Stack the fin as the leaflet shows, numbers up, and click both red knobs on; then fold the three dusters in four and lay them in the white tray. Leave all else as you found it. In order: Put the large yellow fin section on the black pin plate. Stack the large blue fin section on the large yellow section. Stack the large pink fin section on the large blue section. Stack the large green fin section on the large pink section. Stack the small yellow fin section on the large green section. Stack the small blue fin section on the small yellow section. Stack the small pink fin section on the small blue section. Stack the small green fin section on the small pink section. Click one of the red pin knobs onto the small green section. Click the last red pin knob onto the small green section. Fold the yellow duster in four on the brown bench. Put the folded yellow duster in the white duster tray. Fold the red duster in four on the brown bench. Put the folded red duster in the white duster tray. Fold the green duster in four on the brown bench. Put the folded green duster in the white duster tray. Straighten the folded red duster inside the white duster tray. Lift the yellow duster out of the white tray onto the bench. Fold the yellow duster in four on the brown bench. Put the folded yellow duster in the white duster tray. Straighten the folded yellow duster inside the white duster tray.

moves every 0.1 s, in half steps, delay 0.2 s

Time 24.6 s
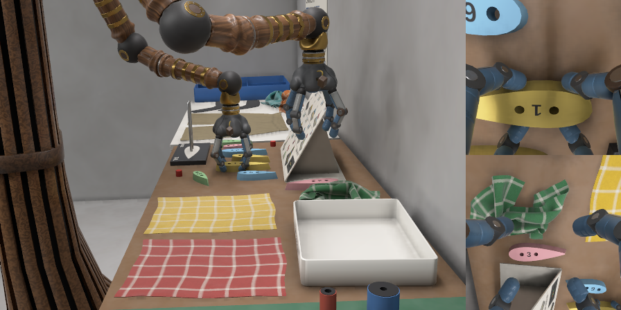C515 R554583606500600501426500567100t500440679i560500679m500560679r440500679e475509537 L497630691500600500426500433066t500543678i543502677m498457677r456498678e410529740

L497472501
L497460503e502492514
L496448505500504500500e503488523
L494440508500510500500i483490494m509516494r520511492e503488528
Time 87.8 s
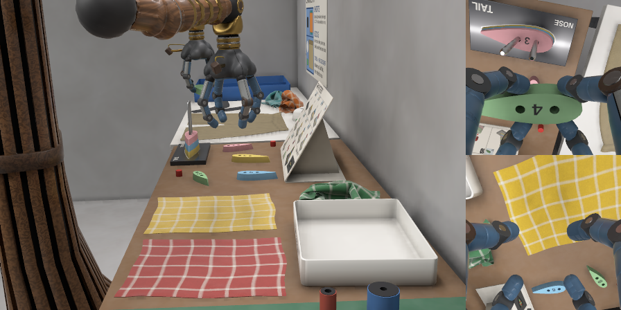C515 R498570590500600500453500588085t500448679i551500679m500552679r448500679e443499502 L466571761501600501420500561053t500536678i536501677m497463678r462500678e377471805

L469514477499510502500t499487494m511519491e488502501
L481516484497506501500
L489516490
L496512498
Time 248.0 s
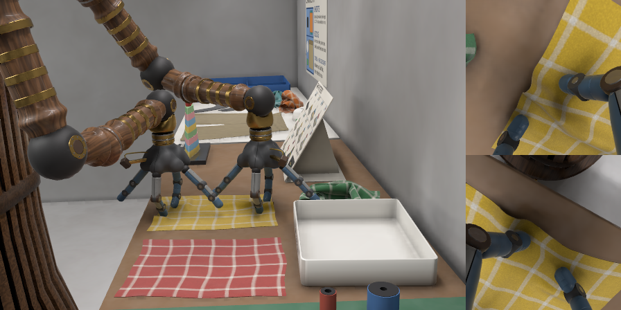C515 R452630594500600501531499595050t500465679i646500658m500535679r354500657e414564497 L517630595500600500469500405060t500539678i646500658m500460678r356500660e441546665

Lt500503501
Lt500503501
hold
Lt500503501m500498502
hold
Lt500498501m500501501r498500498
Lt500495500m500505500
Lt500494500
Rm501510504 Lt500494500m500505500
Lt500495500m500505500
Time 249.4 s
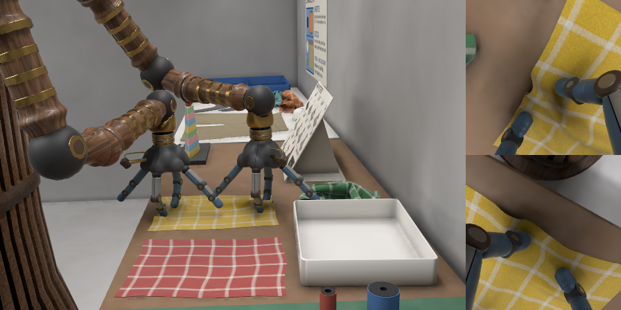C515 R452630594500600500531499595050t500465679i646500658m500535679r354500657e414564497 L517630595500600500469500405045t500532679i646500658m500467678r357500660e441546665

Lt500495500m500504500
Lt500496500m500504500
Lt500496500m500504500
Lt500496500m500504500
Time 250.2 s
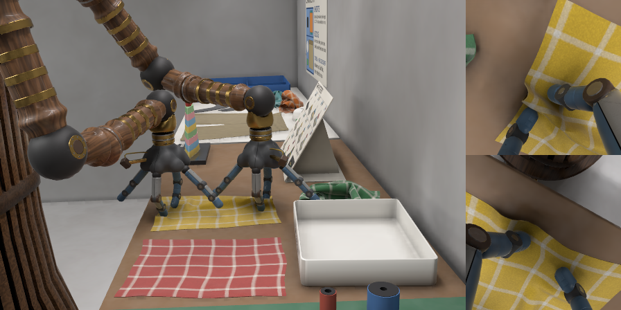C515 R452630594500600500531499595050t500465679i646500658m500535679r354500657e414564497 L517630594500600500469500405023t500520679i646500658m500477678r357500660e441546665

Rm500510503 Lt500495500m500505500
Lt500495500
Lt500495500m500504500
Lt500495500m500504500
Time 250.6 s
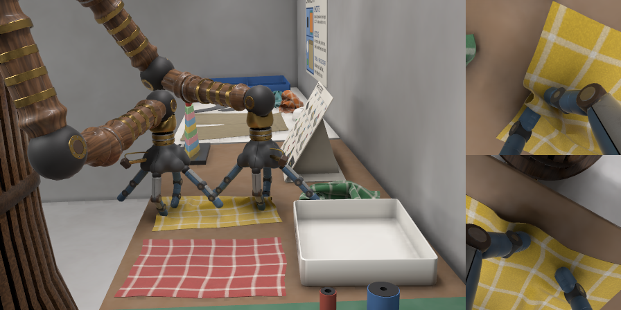C515 R452630594500600501531499595049t500466679i646500658m500535679r354500657e414564497 L517630594500600500469500405012t500514679i646500658m500482678r357500660e441546665

Lt500495500m500504500
Lt500495500m500504500
Lt500499500m500505500
Lt500499499m500501499
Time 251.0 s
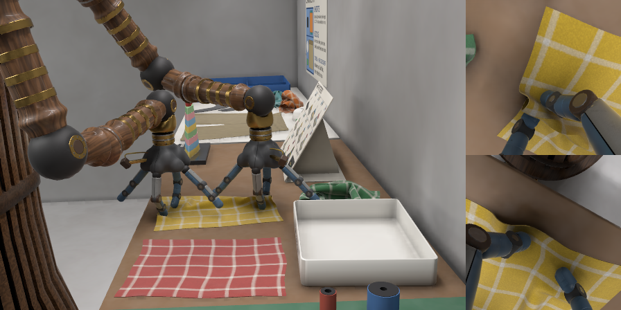C515 R452630594500600500530500595049t500466678i646500658m500535679r354500657e414564497 L517630594500600500469500405002t500508679i646500658m500487679r357500660e441546665

Rm500510504 Lt500488493i497500503m500515491r499500499
Lt500478487i493500506m500527482r503500502
Lt500473482i493500506m500534474r507500505
Li492500506m500534475r508500506
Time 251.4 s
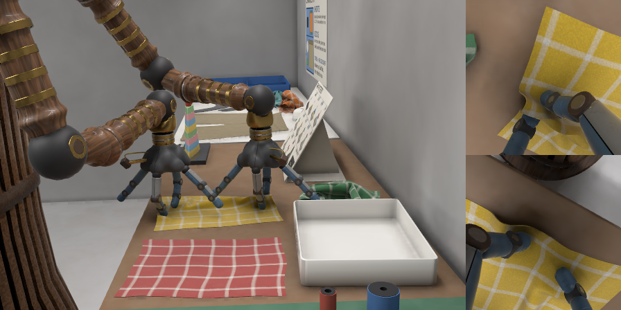C515 R452630594500600500530500595049t500466678i646500658m500535679r354500657e414564497 L517630594500600500469500405000t500507679i646500658m500488679r357500660e441546665

Li492500506r505500504
Li492500506r502500501
Rt500496502 Li492500505
Li492500505
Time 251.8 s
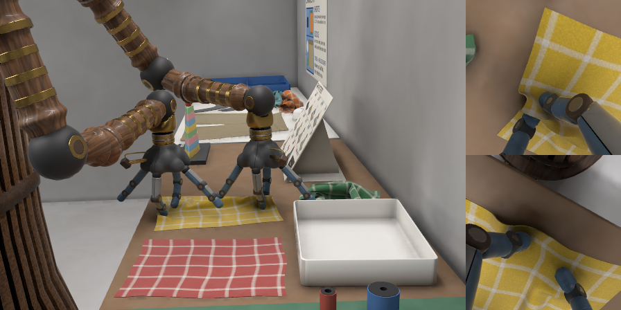C515 R452630594500600500530499595049t500466678i646500658m500535679r354500657e414564497 L517630594500600500469500405000t500506679i636500666m500488679r370500670e441546665

Rm499510504 Li492500505r498500498
Li492500505
Li494500503
Li497500501
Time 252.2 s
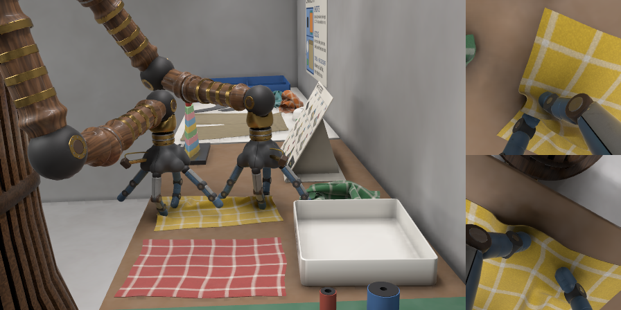C515 R452630594500600500530500595049t500466679i646500658m500535679r354500657e414564497 L517630594500600500469500405000t500506679i626500672m500488679r376500674e441546665

R498502498t500495502 Li498500500
R498496498t500494501m499512503 Li497500501
R496492498t500489501m499517503 Li495500502
R496490498t500485499m500520500
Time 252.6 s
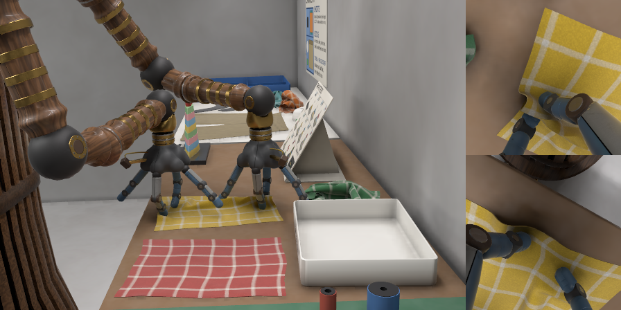C515 R452630594500600500530500595051t500465679i646500658m500536679r354500657e414564497 L517630594500600500469500405000t500506679i620500675m500488679r377500675e441546665

Rt500486499m500513498
Rt500490499m501505497 Lr494500496
Rt500496500m501500498
Rt500499500m501498499
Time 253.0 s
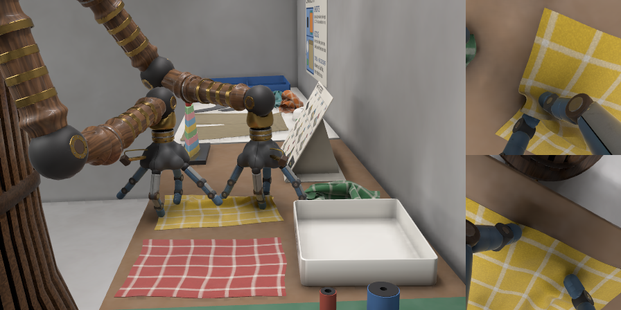C515 R452629594500600500531500595087t500449679i646500658m499556681r354500657e414564498 L517630594500600500469500405000t500506679i616500677m500488679r377500675e441546665

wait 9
R500498498
R502498500500498500500
R504500504500496500500
R504500506500496500500
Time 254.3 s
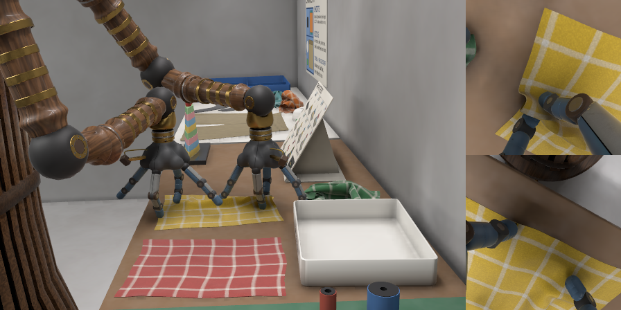C515 R452628594500600500531500595090t500445679i646500658m500555679r354500657e414564498 L517630594500600500469500405000t500506679i616500677m500488679r376500674e441546665

R506500506500496500500
R506500504502496498500
R506500504502496498500
R504502504
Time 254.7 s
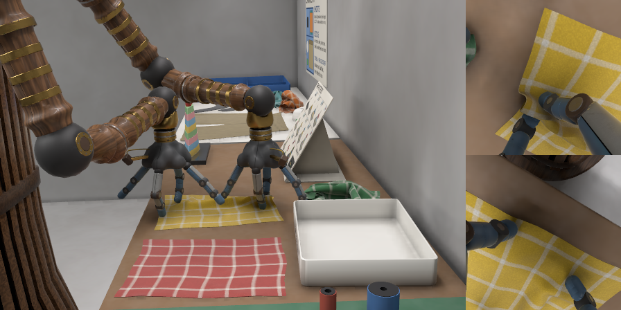C515 R453629596500600499528501596090t500445679i646500658m500555679r354500657e417564499 L517630594500600500469500405000t500506679i616500677m500488679r376500674e441546665

R502504502500498500500
R500508500
R498506498
R498504498
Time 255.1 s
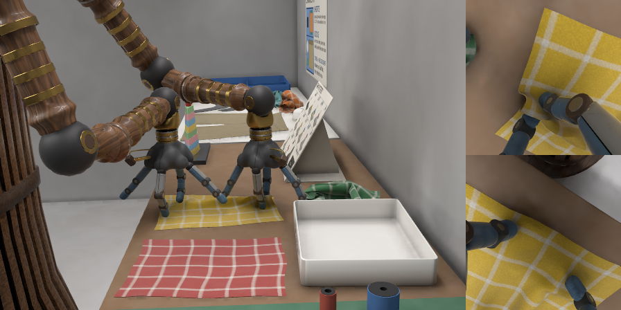C515 R454629597500600500525500597090t500445679i646500658m500555679r354500657e419563499 L517630594500600500469500405000t500506679i616500677m500488679r376500674e441546665

R498502498
hold
hold
Rm499500500
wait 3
Rt500499500
R498502498
hold
hold
Rt500502500m500497500
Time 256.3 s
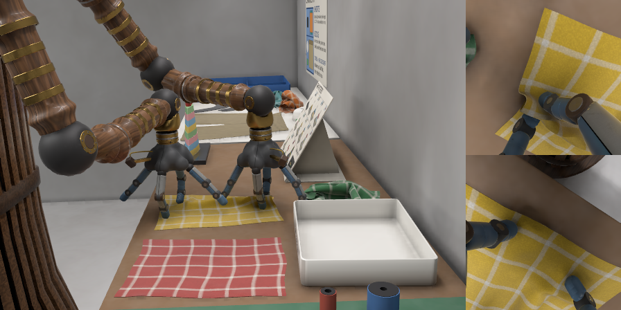C515 R454630597500600500525500597090t500445679i646500658m500555679r354500657e418563499 L517630594500600500469500405000t500506679i616500677m500488679r376500674e441546665

Rt500505500m500495500
hold
Rt500505500m500495500
Rt500504500m500495500
Rt500504500m500495500
Rt500504500m500495500
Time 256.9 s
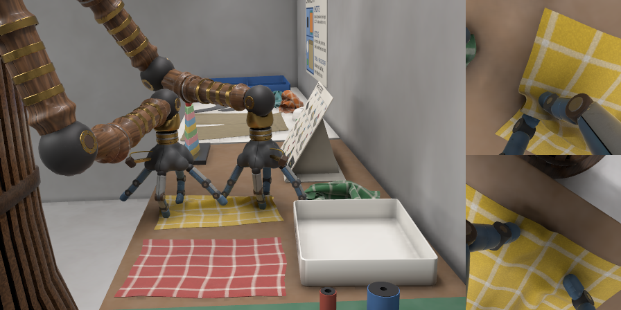C515 R454630597500600500525500597081t500450679i646500658m500550679r354500657e418563499 L517630594500600500469500405000t500506679i616500677m500488679r376500674e441546665

Rt500504500m500495500
Rt500504500m500495500
Rt500504500m500495500
Rt500504500m500495500
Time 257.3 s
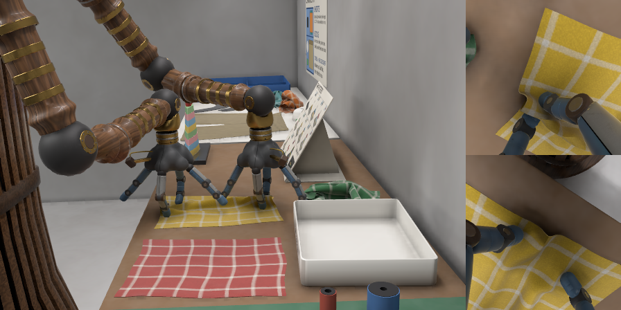C515 R454630597500600500525500597070t500455678i646500658m500545679r354500657e418563499 L517630594500600500469500405000t500506679i616500677m500488679r376500674e441546665

Rt500504500m500495500
Rt500504500m500495500
Rt500504500m500495500
Rt500504500m500495500
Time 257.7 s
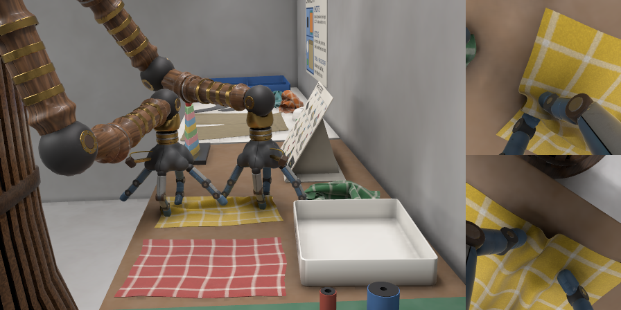C515 R454630597500600500525500597060t500460678i646500658m500539679r354500657e418563499 L517630594500600500469500405000t500506679i616500677m500488679r376500674e441546665

Rt500503501m500495500
Rt500503501m500495500
Rt500504500m500495500
Rt500505500m500495500
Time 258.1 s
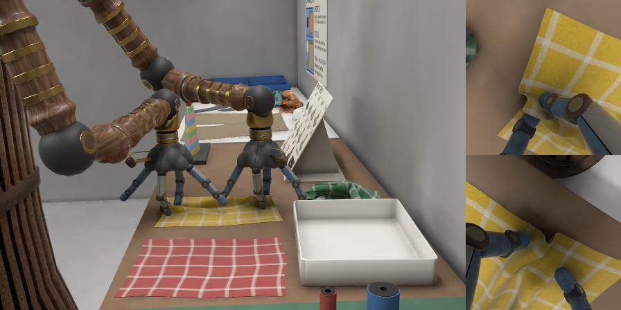C515 R454630597500600500525500597049t500465678i646500658m500534679r354500657e418563499 L517630594500600500469500405000t500506679i616500677m500488679r376500674e441546665

Rt500505500m500495500
Rt500504500m500495500
Rt500504500m500495500
Rt500504500m500495500
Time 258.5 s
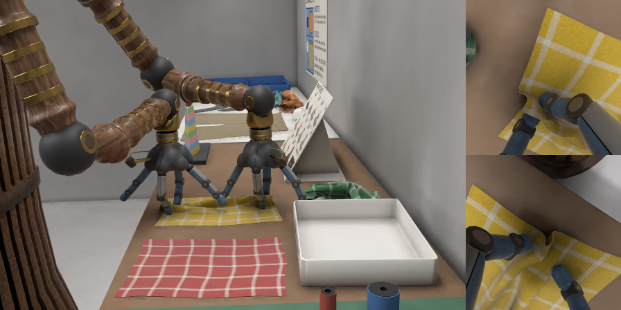C515 R454630597500600500525500597038t500470678i646500658m500528679r354500657e418563499 L517630594500600500469500405000t500506679i616500677m500488679r376500674e441546665

Rt500504501m500495500
Rt500504501m500495500
Rt500504501m500495500
Rt500505500m500495500
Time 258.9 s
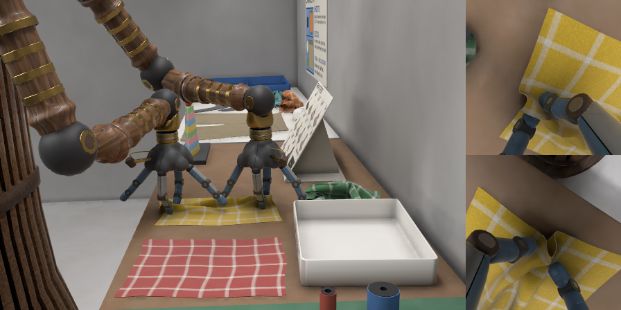C515 R454630597500600500525500597027t500476678i646500658m500523679r354500657e418563499 L517630594500600500469500405000t500506679i616500677m500488679r376500674e441546665

Rt500505500m500494500
Rt500505500m500494500
Rt500504500m500494499
Rt500504500m500494499
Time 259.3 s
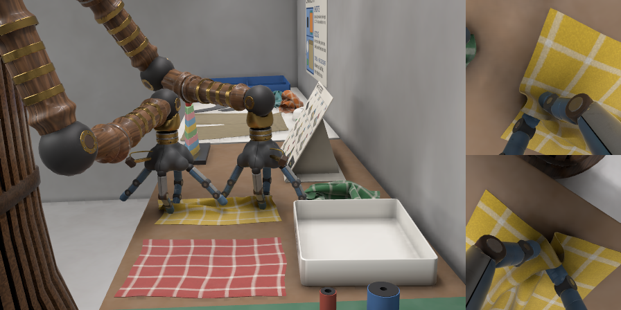C515 R454630597500600500525500597015t500482679i646500658m500517679r354500657e418563499 L517630594500600500469500405000t500506679i616500677m500488679r376500674e441546665

Rt500504500m500495500
Rt500504500m500495500
Rt500504501m500494501
Rt500505500m500493501
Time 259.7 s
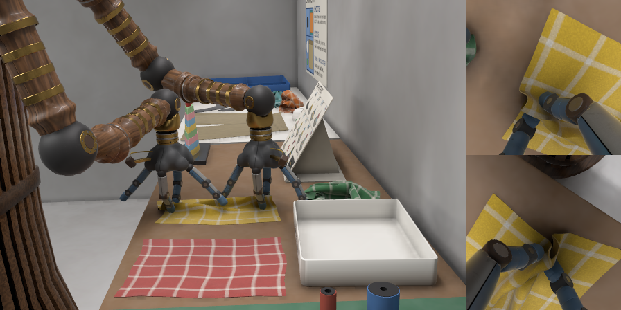C515 R454630597500600500525500597003t500488678i646500658m500511679r354500657e418563499 L517630594500600500469500405000t500506679i616500677m500488679r376500674e441546665

Rt500506497m500490496r501500501
Rt500517490i497500503m500476486r506500505
R498508498t500526483i493500506m500463475r507500506
Rt500529481i491500508m500460472r508500506
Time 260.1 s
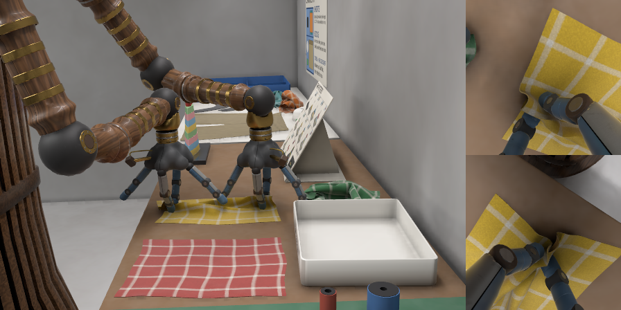C515 R454630597500600500525500597000t500488681i646500658m500507682r354500657e418563499 L517630594500600500469500405000t500506679i616500677m500488679r376500674e441546665

Ri492500506r508500506
Ri492500506r508500506
Ri493500505m500461471r508500505
Rr508500505
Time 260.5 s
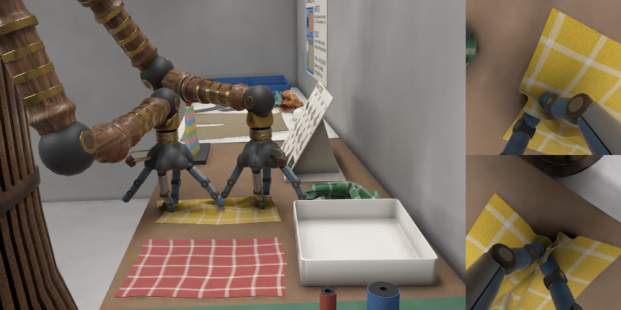C515 R455630597500600500525500597000t500487681i637500665m500505681r363500665e418563499 L517630594500600500469500405000t500506679i616500677m500488679r376500674e441546665

Rr508500505
Ri501500499r508500505
Rr509500505
Rr508500504
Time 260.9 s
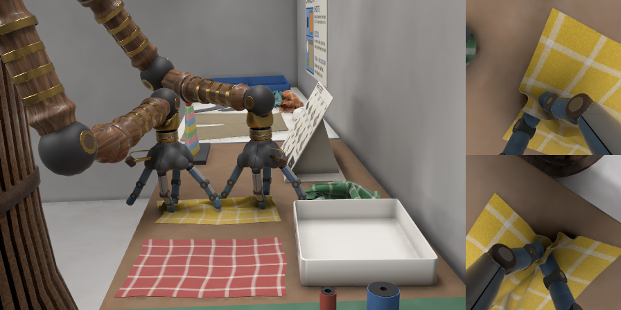C515 R455630597501600500525499597000t500487681i627500672m500505681r373500671e418563499 L517630594500600500469500405000t500506679i616500677m500488679r376500674e441546665

hold
Rr504500502
hold
hold
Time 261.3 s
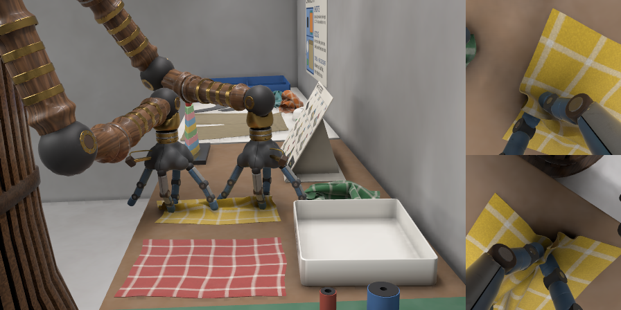C515 R455630597501600500525499597000t500487681i624500674m500505681r383500676e418563499 L517630594500600500469500405000t500506679i616500677m500488679r376500674e441546665

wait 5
R498504496 L498500500
R498502496 L498496500
R498494498 L498490500
R496486498 L498482500
R496478498 L498474498
R496470498 L500468498
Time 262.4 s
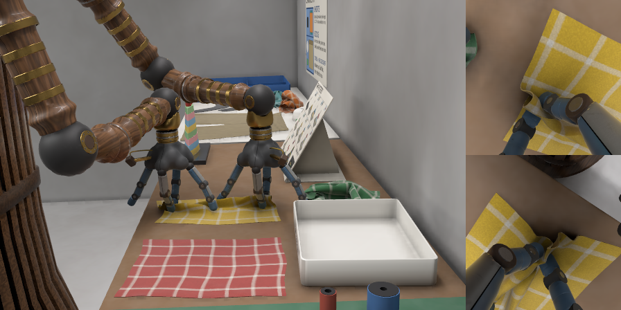C515 R455629597500600500525500597000t500487681i624500674m500505681r384500677e418563499 L517629595500600500469500405000t500506679i616500677m500488679r376500674e441546665

R498464498 L500464498e512490507
R498462496 L500460498e513488509
R496458498 L498458498e512490507
R496458498 L498458498e512490507
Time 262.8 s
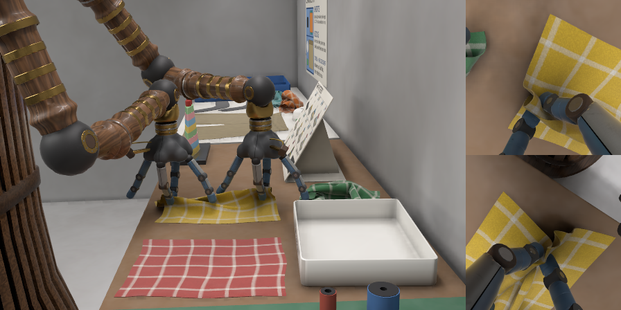C515 R454623597500600500525500597000t500487681i624500674m500505681r384500677e419563499 L517623595500600500469500405000t500505679i616500677m500488679r376500674e442545667

R496458498 L500456498
R498458498500500502500 L500456500
R496458498 L498458500
R496460498 L498458498
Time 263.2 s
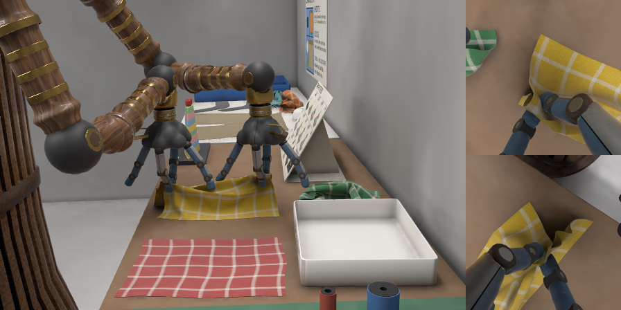C515 R454614597501600500525500597000t500487681i624500674m500505681r384500677e421562500 L517613595501600500469500405000t500506679i616500677m500488679r376500674e444543669

R496466498 L498464496e516488503
R498470498 L500468498e516486505
R498474498 L500474500
R498480498 L498480498
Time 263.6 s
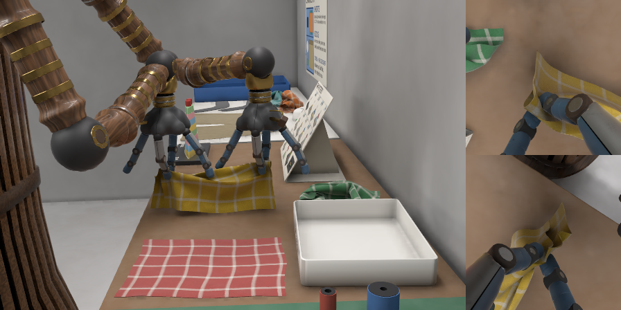C515 R454605597500600500525500597000t500487681i624500674m500505681r384500677e424561501 L517604595500600500470500405000t500505679i616500677m499488679r376500674e446541670

R498488498 L496486498
R496492498 L498490498
hold
hold
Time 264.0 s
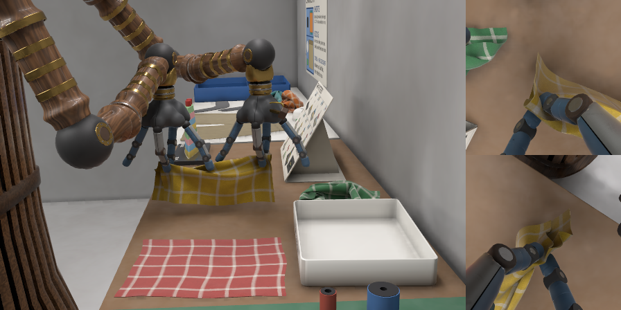C515 R454600597500600500525500597000t500487681i624500674m500505681r384500677e426561501 L518600595500600500469500405000t500505679i616500677m498488678r376500674e447540671

hold
hold
hold
hold
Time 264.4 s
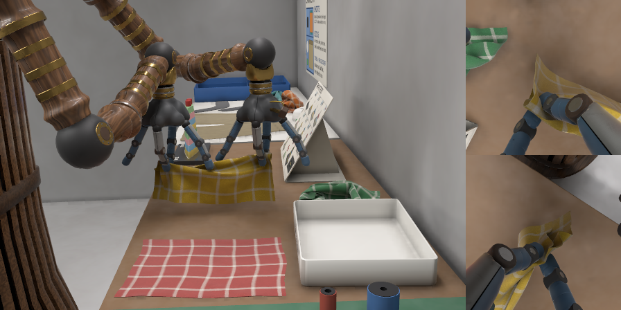C515 R454600597499600500525500597000t500487681i624500674m500505681r384500677e426561501 L518599595500600500469500405000t500505679i616500677m498488678r376500674e447540670

hold
hold
hold
hold
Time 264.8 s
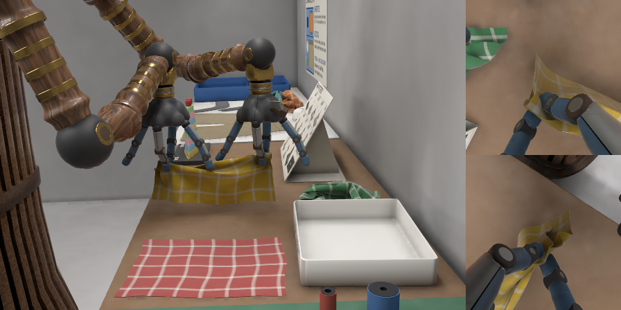C515 R454600597499600500525500597000t500487681i624500674m500505681r384500677e426561501 L518599595500600500469500405000t500505679i616500677m498488678r376500674e447540670

R498500500 L498500500
R498502502 L498500504
R498504506 L497504508
R497508512 L497506512
R497512516 L497508516
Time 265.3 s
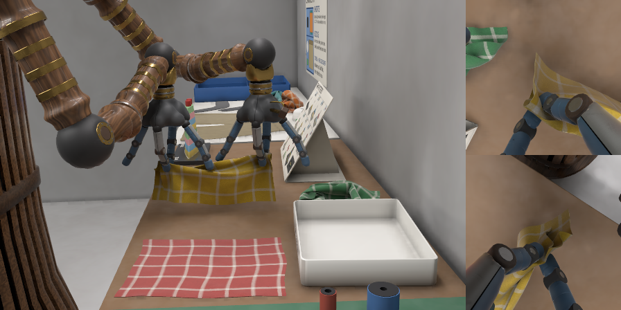C515 R454600597499600500525500597000t500487681i624500674m500505681r384500677e426560502 L518600595500600500470500405000t500505679i616500677m498488678r376500674e447540671

R499514520 L499512520500500502500
R499518522500500498500 L498516524
R498520524 L498518528e487498515
R498520528 L500518530e487498517
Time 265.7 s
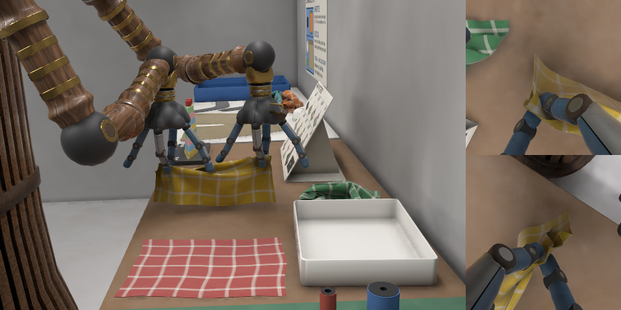C515 R453603601499600500525501597000t500487681i624500674m500505681r384500677e428560504 L518602599500600500470500405000t500505679i616500677m498488678r376500674e444540672

R498518530 L500518530e487500513
R500518530 L498520528e487500511
R500520528 L498522526e487500511
R498520528 L498522528e487500511
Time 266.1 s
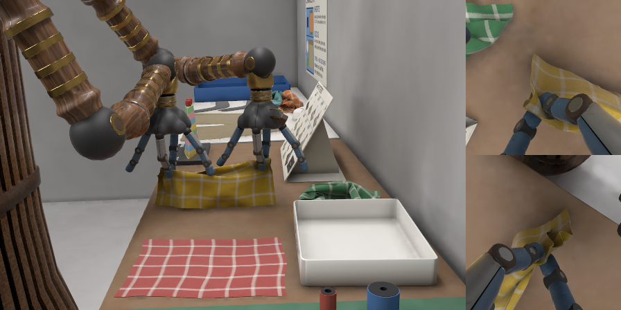C515 R454608608500600499525501597000t500487681i624500674m500505681r384500677e431558509 L518607606499600500469500405000t500505679i616500677m498488678r376500674e441540676

R498518528 L498520528e487500509
R500518528 L500520528e487500509
R498520528 L500520526e489500509
R500520530 L500520528e489500509
